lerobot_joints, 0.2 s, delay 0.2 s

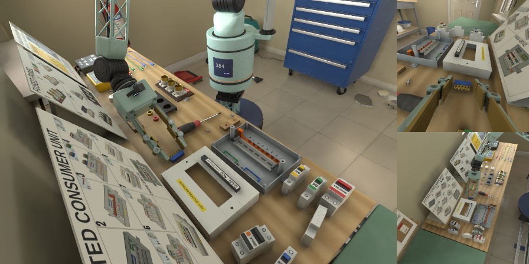R joints 9 53 101 82 54 32, 906 131 31, 29 77 -57, 94 -35 0, 60. Torso joints 41. Base. Camera 1275 465 534, -63 -39 -67, -44 89 -10
{"j1.pos": 9.4, "j2.pos": 52.6, "j3.pos": 101.5, "j4.pos": 82.4, "j5.pos": 54.4, "j6.pos": 31.8, "grip.pos": 34, "t1.pos": 40.6, "forward.pos": 0.0, "left.pos": 0.0, "turn_left.pos": 0.0}

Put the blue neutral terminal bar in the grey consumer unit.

{"j1.pos": 9.5, "j2.pos": 53.0, "j3.pos": 101.2, "j4.pos": 82.3, "j5.pos": 54.7, "j6.pos": 31.9, "grip.pos": 34, "t1.pos": 40.8, "forward.pos": 0.0, "left.pos": 0.0, "turn_left.pos": 0.0}
